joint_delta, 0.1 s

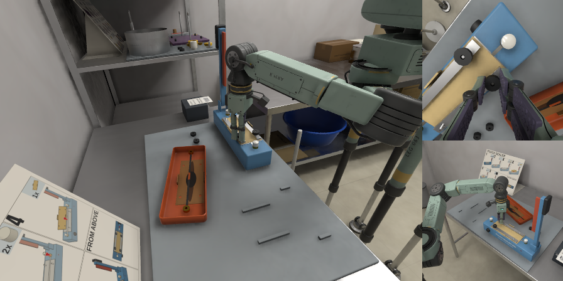R joints -66 103 73 110 72 101 162, 661 68 904, 0 0 -100, 49 87 0, 22. Torso joints 563. Base. Camera 749 674 1281, 2 -84 -55, -100 2 -6

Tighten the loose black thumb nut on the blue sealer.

R495519509500486485342512
